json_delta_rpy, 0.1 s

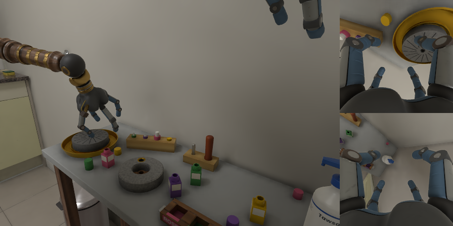R 643 -269 521, 50 -2 -87, 18 -98 13, 120, tips 0 -70 179, 70 0 179, 0 70 179, -70 0 179. L 445 405 119, 37 16 -92, -90 -21 -39, 125, tips 0 75 179, 69 0 179, 0 -69 179, -67 0 179. Camera 213 -441 469, 53 78 -34, 83 -56 1

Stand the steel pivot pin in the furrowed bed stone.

{"left": {"position": {"x": 15.4, "y": -18.2, "z": 0.7}, "rotation": {"roll": 0.2, "pitch": -2.2, "yaw": -1.9}, "grip": 0.55, "thumb": {"thumb_x": 0.0, "thumb_y": -4.2, "thumb_z": 0.0}, "index": {"index_x": -3.6, "index_y": 0.0, "index_z": 0.0}, "middle": {"middle_x": 0.0, "middle_y": 3.8, "middle_z": 0.0}, "ring": {"ring_x": 3.7, "ring_y": 0.0, "ring_z": 0.0}}}
